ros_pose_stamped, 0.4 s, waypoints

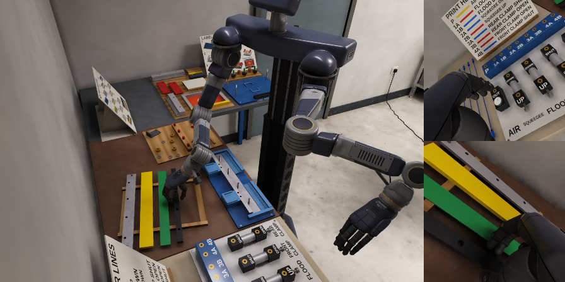R 518 -92 41, 0 0 -100, 80 -60 0, 30, tips 15 24 124, 23 70 125, 6 70 125, -10 40 66, -22 39 60. L 402 560 273, 0 0 -100, -92 38 0, 96, tips 15 12 123, 21 -106 124, 4 -106 125, -13 -107 122, -28 -104 102. Base. Camera 1061 641 1014, -58 -55 -60, -69 73 -1
right_pose: {position: {x: 0.5181, y: -0.0919, z: 0.0408}, orientation: {x: -0.895, y: -0.447, z: 0.002, w: 0.000}}
right_gripper: {position: 0.0303}
right_thumb: {thumb_x: 0.0154, thumb_y: 0.0244, thumb_z: 0.1244}
right_index: {index_x: 0.0233, index_y: 0.0698, index_z: 0.1250}
right_middle: {middle_x: 0.0063, middle_y: 0.0695, middle_z: 0.1253}
right_ring: {ring_x: -0.0101, ring_y: 0.0403, ring_z: 0.0661}
right_little: {little_x: -0.0216, little_y: 0.0394, little_z: 0.0599}
left_pose: {position: {x: 0.4016, y: 0.5598, z: 0.2731}, orientation: {x: 0.555, y: -0.832, z: 0.000, w: 0.002}}
left_gripper: {position: 0.0960}
left_thumb: {thumb_x: 0.0151, thumb_y: 0.0120, thumb_z: 0.1231}
left_index: {index_x: 0.0211, index_y: -0.1057, index_z: 0.1242}
left_middle: {middle_x: 0.0040, middle_y: -0.1062, middle_z: 0.1253}
left_ring: {ring_x: -0.0125, ring_y: -0.1069, ring_z: 0.1215}
left_little: {little_x: -0.0281, little_y: -0.1044, little_z: 0.1022}
base: {forward: 0.0000, left: 0.0000, turn_left: 0.000}

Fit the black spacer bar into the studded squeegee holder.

right_pose: {position: {x: 0.5182, y: -0.0915, z: 0.0284}, orientation: {x: -0.895, y: -0.447, z: 0.002, w: 0.000}}
right_gripper: {position: 0.0307}
right_thumb: {thumb_x: 0.0155, thumb_y: 0.0241, thumb_z: 0.1245}
right_index: {index_x: 0.0233, index_y: 0.0700, index_z: 0.1251}
right_middle: {middle_x: 0.0063, middle_y: 0.0697, middle_z: 0.1254}
right_ring: {ring_x: -0.0101, ring_y: 0.0404, ring_z: 0.0659}
right_little: {little_x: -0.0209, little_y: 0.0395, little_z: 0.0591}
left_pose: {position: {x: 0.4017, y: 0.5597, z: 0.2731}, orientation: {x: 0.555, y: -0.832, z: 0.000, w: 0.002}}
base: {forward: -0.0002, left: 0.0001, turn_left: 0.000}
